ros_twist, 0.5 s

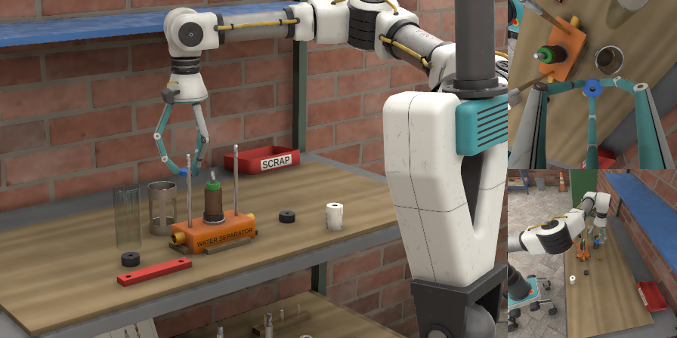R 691 -140 137, -1 0 -100, 98 -22 -1, 34, tips 0 -22 198, 20 12 199, -21 12 199. Base. Camera -491 1066 637, 61 -74 -29, -77 -64 -1

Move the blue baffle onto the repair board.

twist: {linear: {x: 0.070, y: -0.025, z: -0.165}, angular: {x: 0.00, y: 0.00, z: 0.00}}
gripper: {position: 0.019}
thumb: {thumb_x: 0.000, thumb_y: 0.000, thumb_z: 0.000}
index: {index_x: 0.000, index_y: 0.000, index_z: 0.000}
middle: {middle_x: 0.002, middle_y: 0.002, middle_z: 0.000}
cmd_vel: {linear: {x: 0.000, y: 0.000}, angular: {z: 0.000}}
